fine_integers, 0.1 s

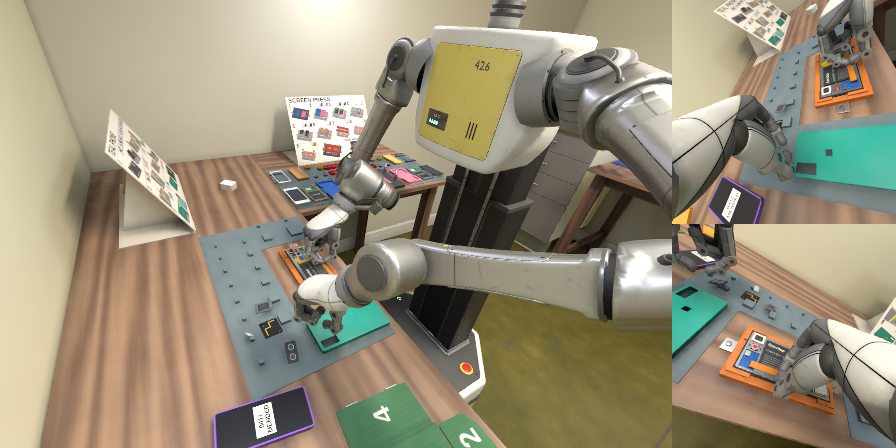R 440 -28 23, 2 14 -99, 99 -13 1, 0, tips 19 44 122, 20 56 123, 7 47 75, -11 44 66. L 546 162 54, 0 0 -100, -50 87 0, 1, tips 18 -38 122, 19 -64 124, 7 -47 80, -11 -44 71. Base. Camera 744 496 528, -45 -71 -54, -86 50 7
43964,-2830,2278,-22894,-20101,-1712,0,1862,4426,12223,1991,5589,12330,725,4749,7501,-1073,4415,6649,54619,16166,5389,-8129,30327,-55,128,1760,-3793,12209,1894,-6377,12352,715,-4705,7979,-1084,-4356,7111,0,0,0

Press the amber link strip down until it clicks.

43886,-2766,1217,-22884,-20096,-1638,37,1958,5517,11846,2187,4599,11853,721,4742,7290,-1073,4515,6349,54684,16153,5353,-8131,30334,-48,127,1741,-3774,12280,1805,-6331,12369,711,-4715,7999,-1086,-4355,7121,-14,8,2
